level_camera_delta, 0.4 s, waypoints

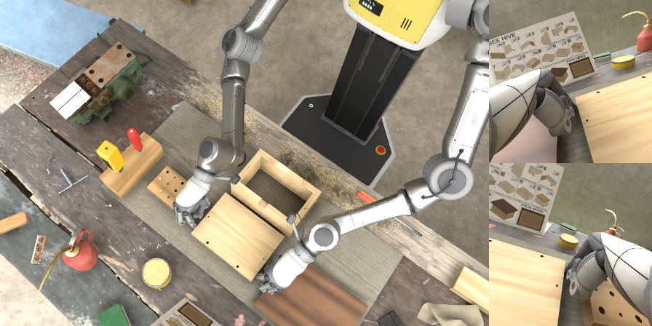R -127 1228 336, -1 91 -42, -71 -30 -64, 0, tips 23 48 87, 19 52 135, 7 47 80, -11 43 72. L 67 1229 184, -46 89 -7, 51 32 80, 0, tips 22 -48 87, 19 -51 134, 6 -47 81, -11 -43 72. Base. Camera 2055, 2 92 40, 100 -2 0

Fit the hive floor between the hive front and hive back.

R508500492500500500500t500500500i500500500m500500500r500500500 L488498508501501499500t500500500i500499500m500500500r500500500 B500501500
